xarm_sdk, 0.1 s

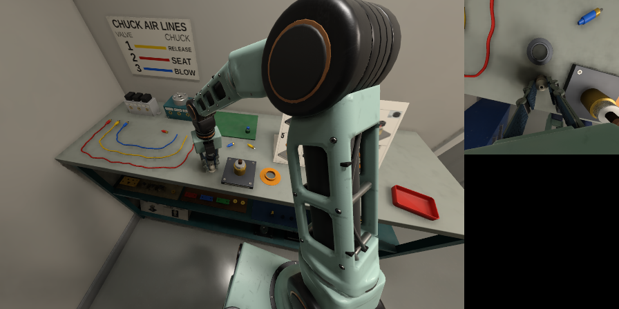R 338 381 30, 1 0 -100, 63 -78 0, 27. Base. Camera -7 161 567, 61 22 -76, 34 -94 0
arm.set_servo_cartesian([337.5, 381.0, 29.7, 179.8, -0.3, 38.9])
arm.set_gripper_position(166)
base.move(0.0, 0.0, 0.0)

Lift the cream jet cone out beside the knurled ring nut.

arm.set_servo_cartesian([337.9, 380.1, 28.7, 179.9, -0.3, 38.9])
arm.set_gripper_position(284)
